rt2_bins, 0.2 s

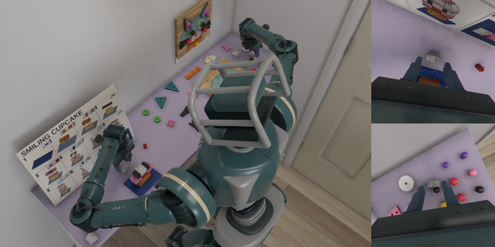R 414 -711 57, -9 -36 -93, -97 25 0, 39. L 424 159 50, -1 0 -100, 12 -99 0, 50. Base. Camera -244 543 1322, 39 -44 -81, -74 -67 0

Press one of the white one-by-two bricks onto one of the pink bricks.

0 128 127 126 128 128 126 163 128 128 128 128 128 128 138 128 128 128
